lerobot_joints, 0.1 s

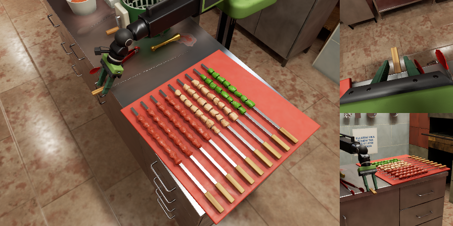R joints 84 252 -5 -56 9, 126 -913 19, -2 -57 -82, -100 3 0, 44. Torso joints 630. Camera 889 -1061 888, -46 31 -83, 57 82 -1
{"j1.pos": 84.0, "j2.pos": 252.1, "j3.pos": -5.4, "j4.pos": -55.8, "j5.pos": 9.3, "grip.pos": 40, "t1.pos": 630.0}

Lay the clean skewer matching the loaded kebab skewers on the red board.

{"j1.pos": 83.9, "j2.pos": 252.7, "j3.pos": -5.5, "j4.pos": -55.8, "j5.pos": 9.4, "grip.pos": 4, "t1.pos": 630.0}
